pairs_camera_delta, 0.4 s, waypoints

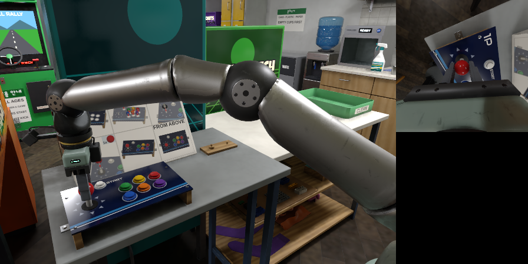R -264 137 620, 1 92 38, -30 -36 88, 33. Base. Camera 456, -1 -92 -38

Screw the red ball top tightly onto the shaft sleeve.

position x=+0 y=+0 z=+1 rotation rx=+0.0 ry=+0.2 rz=+0.0 grip=+10 | base forward=+0 left=+0 turn_left=+0.0
